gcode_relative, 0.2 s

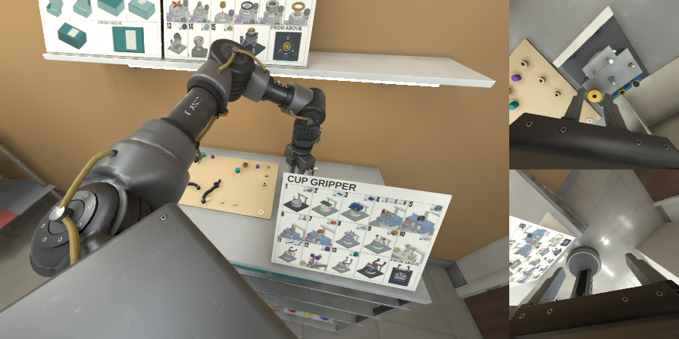R 529 -289 376, 0 0 -100, 0 -100 0, 110. L 577 287 121, -1 0 -100, -32 -95 0, 33. Base. Head 44 44. Camera 110 57 638, 52 49 -70, 69 -73 0

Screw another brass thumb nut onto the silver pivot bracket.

T2 G91 G1 X-8.4 Y8.4 Z13.0 A0.7 B-1.9 C3.6 S33.5
